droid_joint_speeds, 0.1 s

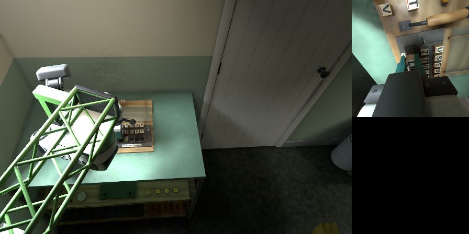R joints -88 63 97 125 -64 -100 -150, 623 108 94, 0 0 -100, 92 39 0, 23. Torso joints 499. Base. Camera -30 -364 1266, 59 14 -79, 31 -95 6

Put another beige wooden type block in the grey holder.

[-0.02, -0.03, 0.05, -0.04, 0.06, 0.04, 0.04, 1.00, -0.001, 0.000, 0.000, 0.00]
